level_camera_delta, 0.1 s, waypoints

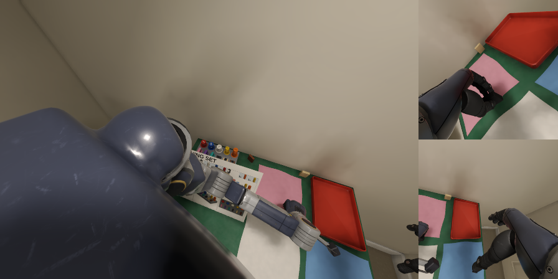R 484 425 1, 0 100 0, 79 0 62, 96, tips 15 -12 123, 21 106 124, 4 106 125, -13 107 122, -28 104 102. L 366 718 115, 0 100 -1, -61 -1 -79, 9, tips 15 -35 124, 23 -59 125, 6 -59 125, -10 -42 56, -22 -41 51. Base. Head 52 52. Camera 802, 0 79 61, 100 0 0

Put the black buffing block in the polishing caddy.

R500500500500500500500 L500459500500500500491t501487496i499507498m500507497r500500500l500500500 B501500500 E498500
